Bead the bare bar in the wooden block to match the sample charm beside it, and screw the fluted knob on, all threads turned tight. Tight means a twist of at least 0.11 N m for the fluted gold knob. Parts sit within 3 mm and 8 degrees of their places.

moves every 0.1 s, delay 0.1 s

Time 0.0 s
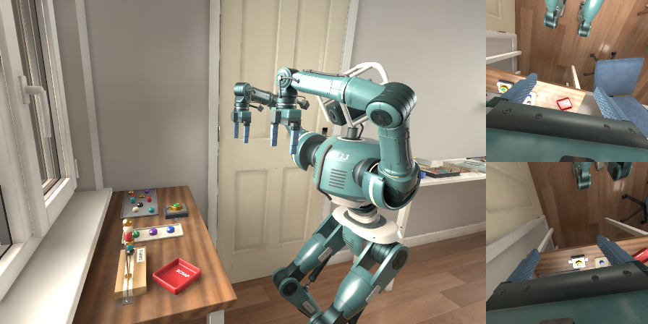C515 R498556540501600500538500407110e546516597 L533545457501600501537500407110e585506405

hold
R500499500 L500499500
R500495500e500495500 L500495500e500495500
R500489500e500489500 L500489500e500489500
R500484500e500483500 L500484500e500483500
R500479500e500480500 L500480500e500480500
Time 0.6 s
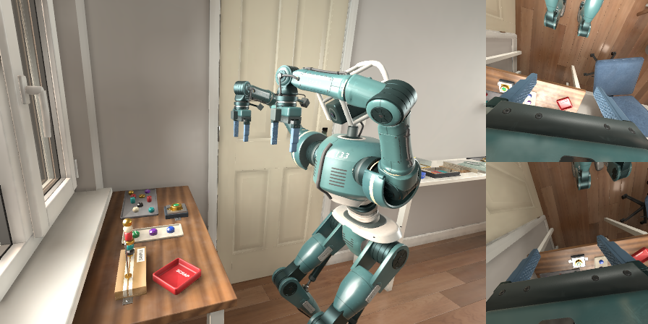C515 R498554540501600500538499407110e546513597 L533544457501600501537500407110e585504405

R500475500e500477499 L500475500e500478501
R500475500e500477499 L500475500e500478501
R500476500e500477499 L500476500e500478501
R500478500e500478500 L500478500e500479500
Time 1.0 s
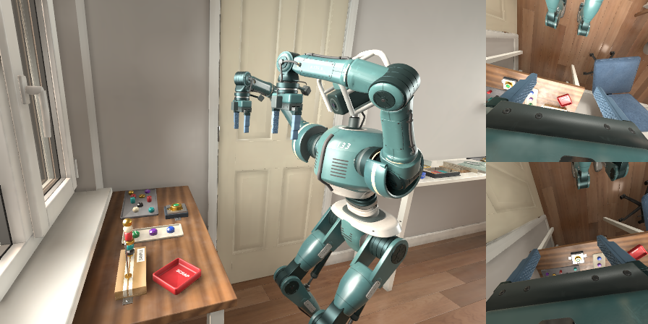C515 R498543540501600500538500407110e546504597 L533533457501600501537500407110e585495406

R500479500e500479500 L500478500e500479500
R500479500e500479500 L500479500e500479500
R500480500e500479500 L500480500e500479500
R500479500e500479500 L500480500e500479500
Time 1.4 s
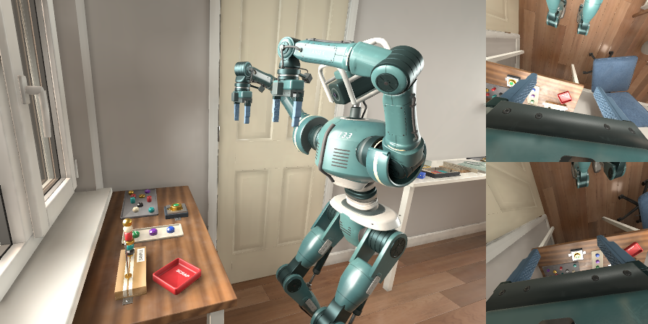C515 R498534540501600500538500407110e546495597 L533524457501600501537500407110e585485406

R500480500e500480500 L500480500e500479500
R500479500e500480500 L500479500e500479500
R500481500e500480500 L500480500e500480500
R500480500e500480500 L500480500e500480500
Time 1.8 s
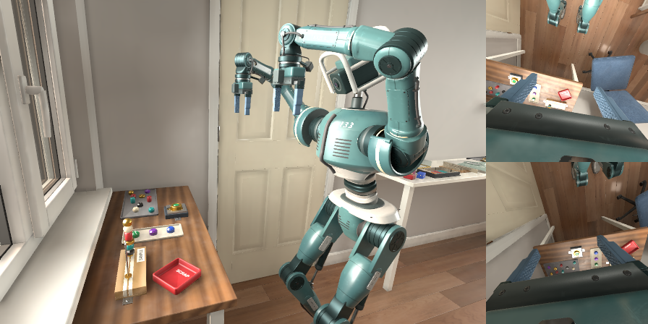C515 R498526540501600500538500407110e546486597 L533516457501600501537500407110e585477406

R500481500e500480500 L500481500e500480500
R500480500e500480500 L500481500e500480500
R500481500e500480500 L500481500e500480500
R500480500e500480500 L500480500e500480500
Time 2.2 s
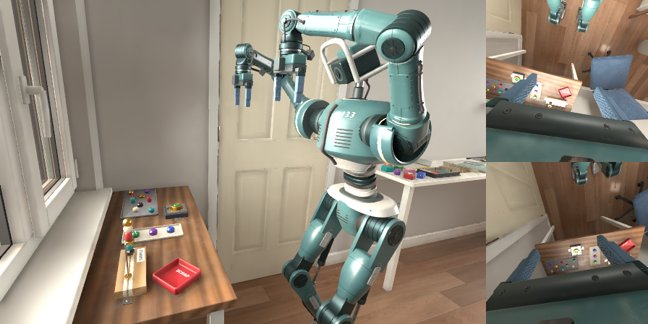C515 R498518540501600500538500407110e546477597 L533507457501600501537500407110e585468406

R500479500e500479500 L500479500e500479500
R500480500e500480500 L500480500e500480500
R500480500e500480500 L500480500e500480500
R500483500e499481501 L500482500e500481499
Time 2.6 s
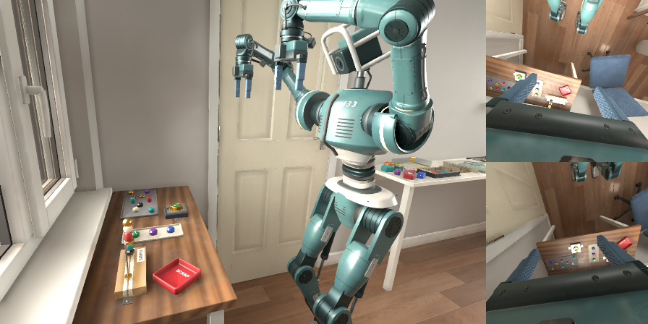C515 R498508540501600500538500407110e546469597 L533498457501600501537500407110e585459406

R500486500e499483502 L500486500e499481498
R500493500e499489502 L500493500e499488498
hold
R500500500
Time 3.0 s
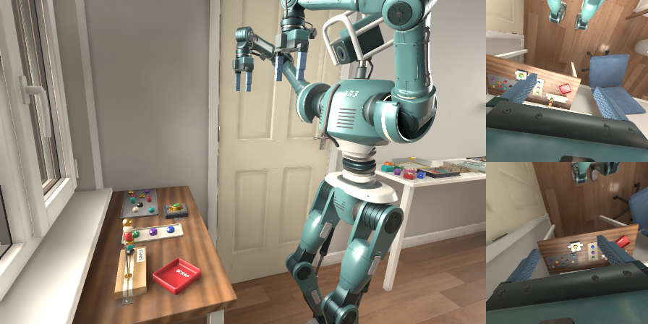C515 R498502540501600500538500407110e546462597 L533492457500600501537500407110e585452405

hold
hold
hold
hold
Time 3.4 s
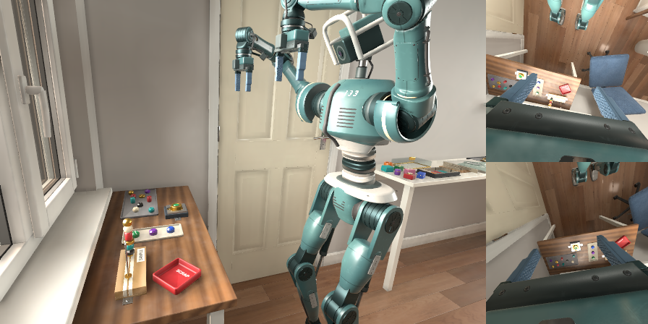C515 R498502540501600500538500407110e546462597 L533492457501600501537500407110e585452405

R499500499499500500500
R499502497497500500500
R498504494495500501500
R497505492492500501500
R495506489489500501500e500508507
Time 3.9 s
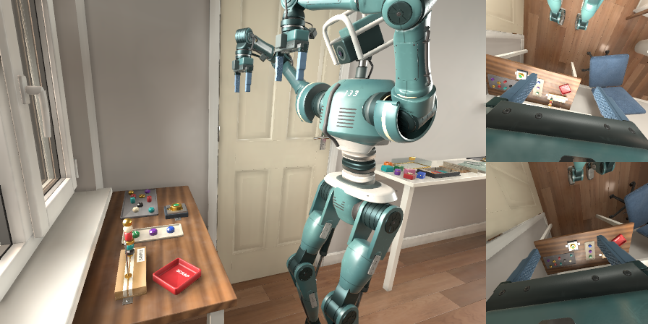C515 R498503539501600496538496407110e545463598 L533492457501600501537500407110e585452405

R495508486487501501500e501509507
R494508483485501501500e500512509
R493507481483502501500e499515511
R492505479480503502500e499518513
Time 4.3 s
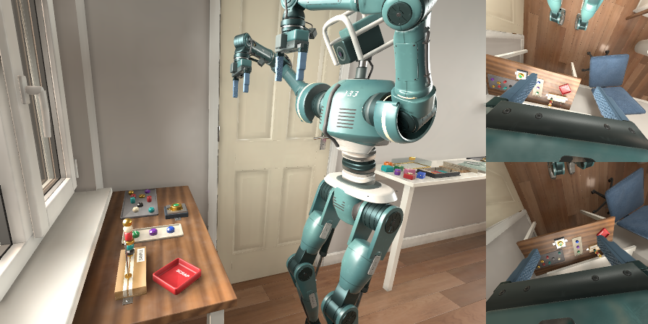C515 R496506533500597477537479409110e545467602 L533492457501600501537500407110e585452405

R492504476477503502500e499521514
R492501474476504502500e499523514
R491497474474505501500e499525514
R489493474472506501500e499527514
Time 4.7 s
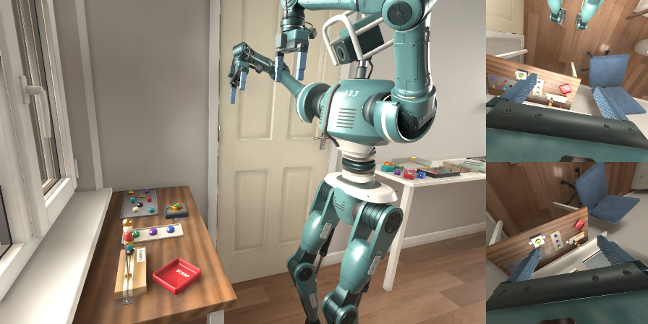C515 R493507522495583444532448421110e544475607 L533492457500600501537500407110e585452405

R488489476470508500500e500530514
R487485478469509500500e500532513
R485481481468511499500e500534512
R483478485467512498500e500537511
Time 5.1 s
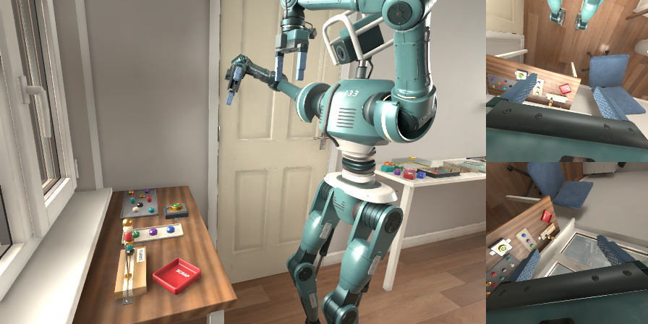C515 R487502511487551415523418447110e544487613 L533492457500600501537500407110e585452405

R482476492466513497500e501539509
R479476499466515495500
R477477506465517493500
R476480512466518492500
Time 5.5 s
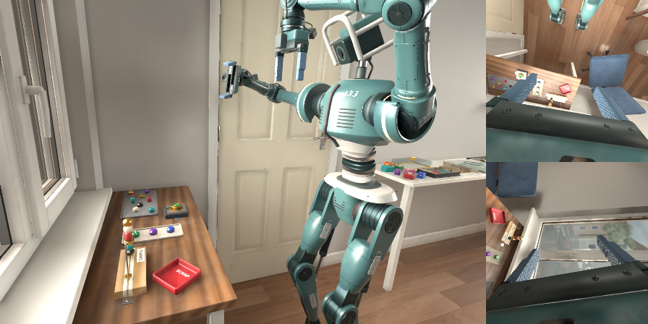C515 R479492509470507405509401489110e544503616 L533492457501600501537500407110e585452405

R475484519466519491500
R475491525467519489500
R474499530467519486500
R475507533469520484500e503540493
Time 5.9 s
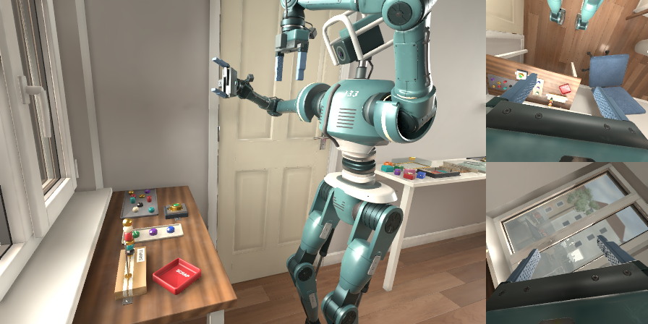C515 R468487517443472423496407537110e545521616 L533492457501600501537500407110e585452405

R478516534471520483500e503541490
R482526533473519481500e504541487
R486534532474518479500e504539485
R490541529475518478500e504537483
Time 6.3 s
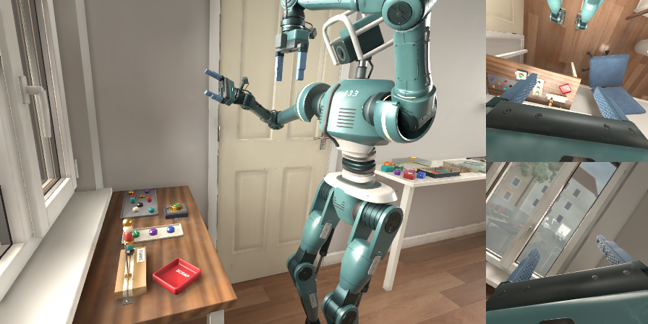C515 R459496531416467457489433573110e546539612 L533492457500600501537500407110e585452405

R495547524477517477500e504535482
R501549518480515477500e504533480
R505555514482514475500e504532478
R507561513483514474500e507533476
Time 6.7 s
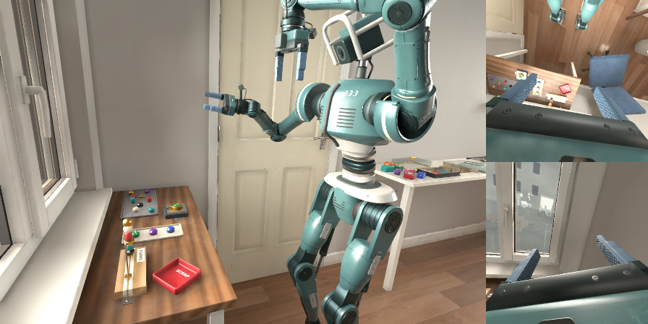C515 R458516541401490486491463592110e549554605 L533492457501600501537500407110e585452405

R505567516484514475500e512534474
R502572518486513477500e518533473
R502574519488513478500e521531473
R506569516490512479500e521526474
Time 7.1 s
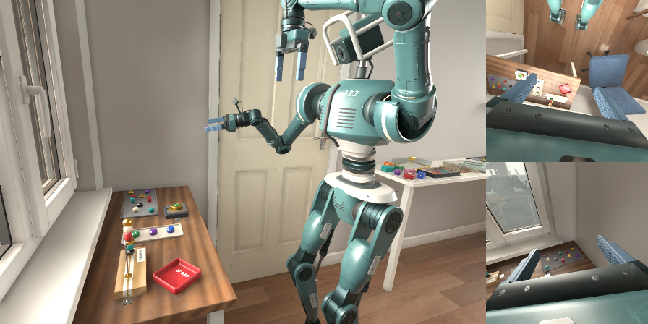C515 R460541546402522503499483599110e555568594 L533492457501600501537500407110e585452405

R511566512491511480500e521522475
R515561509492510482500e521519476
R518556506492509483500e520517477
R519550503493508484500e518513480
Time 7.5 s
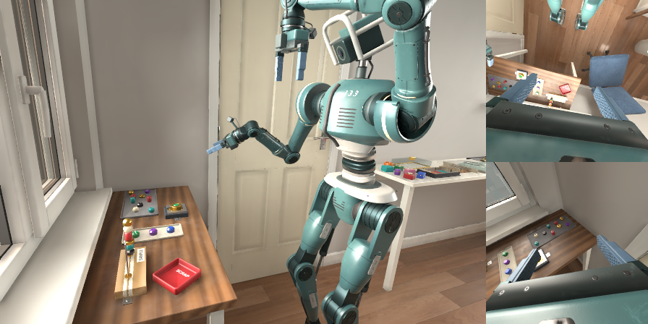C515 R466573553416553514514495599110e564578584 L533492457500600501537500407110e585452405

R518544501494506486500e516510482
R517538500495505488500e514508484
R516532499496505490500e512507486
R514525499497504492500e509505489
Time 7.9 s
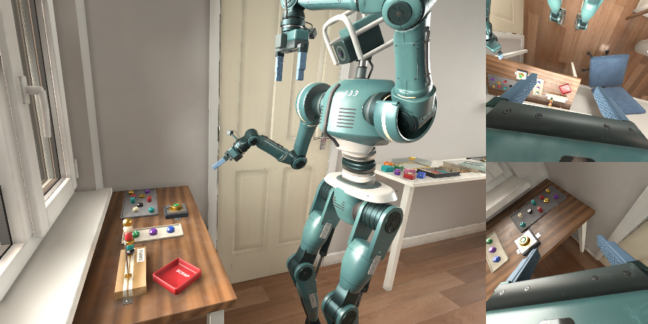C515 R473590553430569516522499598110e572583576 L533492457501600501537500407110e585452405

R511519498498503493500e507504491
R508512499498502495500e504502494
R504506499e503501497
R501502500
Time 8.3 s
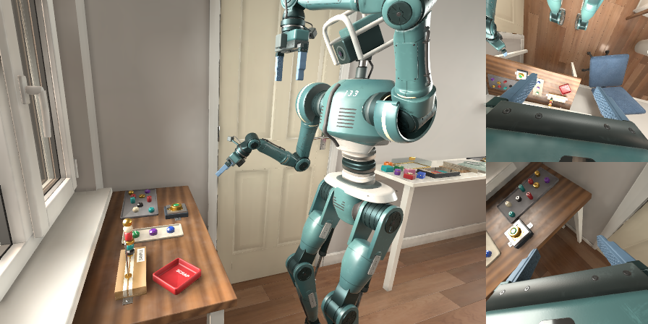C515 R478598553437576517526500597110e575585572 L533492457501600501537500407110e585452405

hold
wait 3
B504498503
B513494509
B524488517
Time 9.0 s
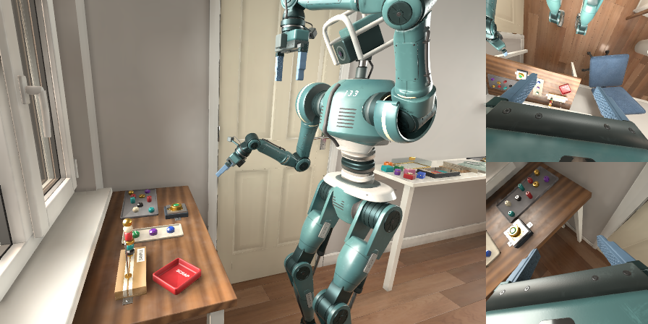C515 R477598552437575517526500597110e575585572 L533492457500600501537500407110e585452405

B534483524
B543479530
B551477535
B556475538
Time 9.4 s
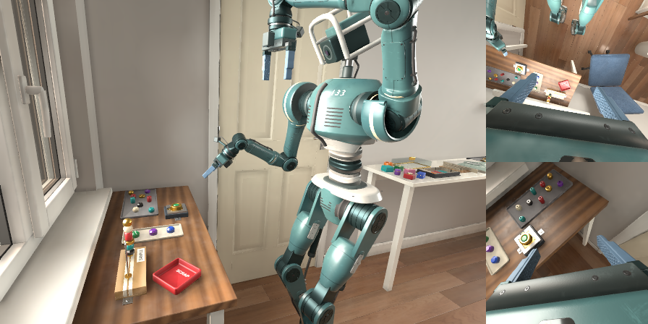C515 R459598544435575512519500598110e555585570 L521492453500600501543500410110e576452404

B559473541
B560472542
B559473541
B556475539
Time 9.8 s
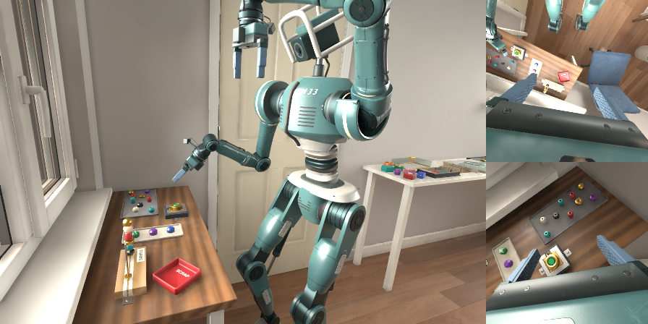C515 R427598526435576505507500600110e519585564 L500492443500600501554500416110e560452401

B551477536
B544480531
B535483524
B525488517
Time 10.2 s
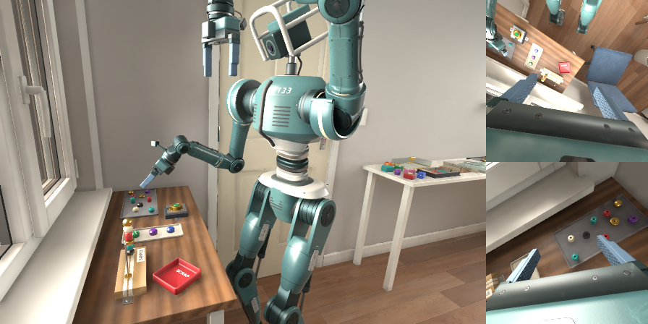C515 R401598507435576498497500600110e489585554 L482492432501600501563500422110e547452397

B514493510
hold
hold
hold
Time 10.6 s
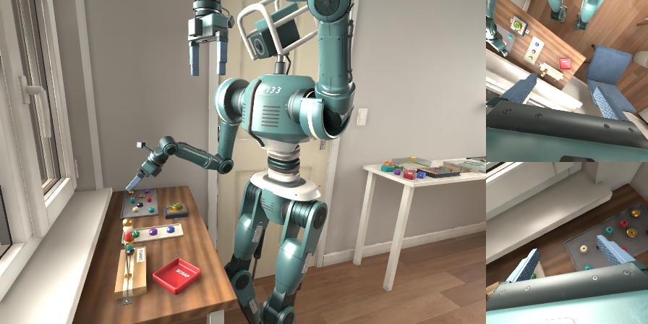C515 R392598500435576495493500600110e479585550 L476492428501600501565500424110e542452395

hold
hold
hold
hold
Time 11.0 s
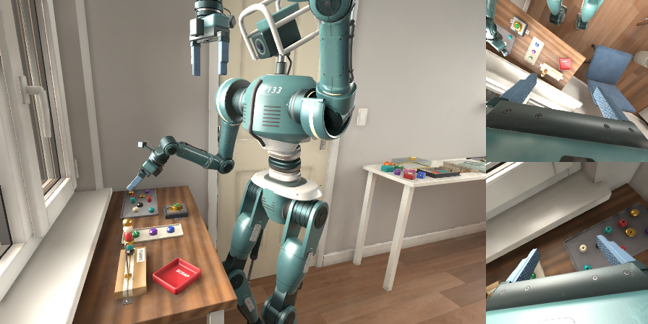C515 R393598500435576495493500600110e479585551 L477492428500600501565500424110e543452396

R496505513499506497460
R492512527498513494460
R490518537497521492460
R490524541497528490460e496504483
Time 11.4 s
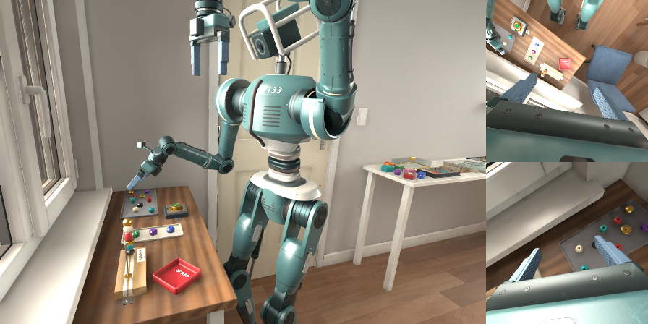C515 R391600506437578500502502600098e479585550 L477492428500600501565500424110e542452396

R491532539498531490460e494505476
R493536531499530492460
R496536521500523495468
R499530510500514498500
